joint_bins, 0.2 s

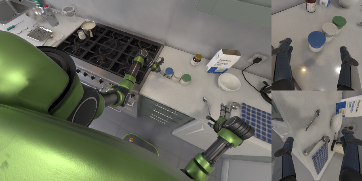R joints 15 -7 122 3 -106 -13, 516 -301 117, 76 0 -65, 65 0 76, 126, tips 0 -75 146, 12 74 147, -12 74 147. L joints 9 24 69 62 -98 25, 692 129 97, 58 -53 -61, -68 -74 0, 126, tips 0 75 146, 12 -74 147, -12 -75 147. Torso joints 734. Camera 89 33 824, 40 24 -89, 52 -86 0

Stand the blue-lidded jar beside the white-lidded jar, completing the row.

128 128 128 128 128 128 255 128 128 128 128 128 128 128 128 128 132 124 146 131 118 139 255 128 128 128 128 128 128 128 128 128 128
